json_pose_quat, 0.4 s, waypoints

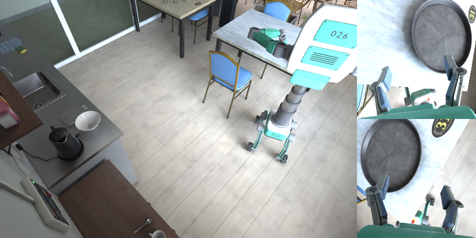R 582 -210 909, 38 36 -85, -7 -91 -42, 99. L 581 218 909, 39 -37 -84, 7 -90 43, 98. Base. Camera -1733 415 2305, 55 26 -80, 41 -91 -1
{"right": {"position": [0.582, -0.210, 0.909], "rotation": [0.204, -0.959, 0.076, -0.182], "gripper": 0.099}, "left": {"position": [0.581, 0.218, 0.909], "rotation": [0.207, 0.957, 0.079, 0.186], "gripper": 0.098}, "base": [0.000, 0.000, 0.000]}

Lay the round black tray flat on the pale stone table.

{"right": {"position": [0.574, -0.214, 0.922], "rotation": [0.206, -0.959, 0.074, -0.177], "gripper": 0.100}, "left": {"position": [0.573, 0.222, 0.921], "rotation": [0.209, 0.958, 0.076, 0.181], "gripper": 0.100}}
